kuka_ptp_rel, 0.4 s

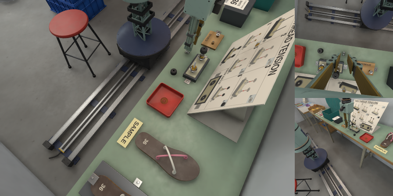R joints 35 47 110 -5 27 -31, 606 -420 834, -7 0 -100, -1 100 0, 32. Torso joints 146. Camera 792 -947 1381, -31 34 -89, 82 56 -7

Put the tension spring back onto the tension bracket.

PTP_REL {A1 -0.34, A2 1.64, A3 -1.32, A4 -1.49, A5 1.40, A6 2.15}
